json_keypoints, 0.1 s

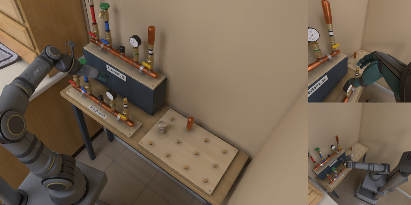R 456 54 321, 59 -9 -80, -13 -99 1, 42, tips 13 12 104, 18 66 106, 3 66 105. Base. Camera -172 -410 1105, 58 21 -78, 38 -92 4
{"arm": {"points": [384.6, 64.0, 417.3, 459.8, 84.4, 321.0, 451.5, 23.1, 321.4], "thumb": [13.0, 12.0, 104.4], "index": [18.1, 66.5, 105.7], "middle": [3.4, 66.5, 105.2]}, "base": [0.0, 0.0, 0.000]}

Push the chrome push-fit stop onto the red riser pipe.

{"arm": {"points": [376.3, -10.5, 398.9, 449.2, 20.0, 303.4, 449.8, -41.9, 304.2], "thumb": [13.1, 12.1, 104.4], "index": [18.1, 67.3, 105.7], "middle": [3.4, 66.4, 105.2]}}
